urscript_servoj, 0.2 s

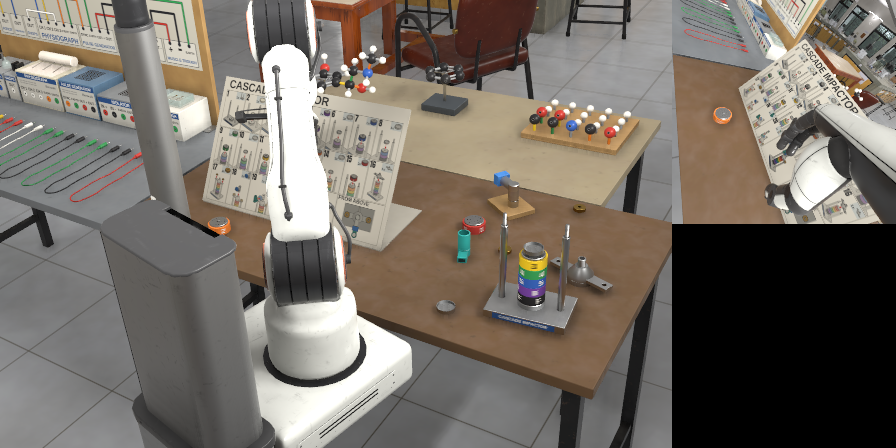R joints -49 20 109 9 17 -21, 452 498 208, -1 -1 -100, 59 81 -1, 62, tips 21 25 177, 34 108 178, 9 108 178, -14 56 93, -30 56 84. Torso joints 572. Base. Camera -611 -814 1083, 58 63 -52, 71 -70 -7
servoj([-0.8497, 0.3570, 1.8993, 0.1537, 0.2976, -0.3664])
rq_move(139)
set_thumb([0.021, 0.025, 0.177])
set_index([0.034, 0.108, 0.178])
set_middle([0.009, 0.108, 0.178])
set_ring([-0.014, 0.056, 0.093])
set_little([-0.030, 0.056, 0.084])
set_torso([0.572])
set_base([0.000, 0.000, 0.0000])

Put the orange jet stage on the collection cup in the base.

servoj([-0.9371, 0.4538, 1.7993, -0.0910, 0.2832, -0.0398])
set_thumb([0.021, 0.024, 0.177])
set_ring([-0.014, 0.057, 0.093])
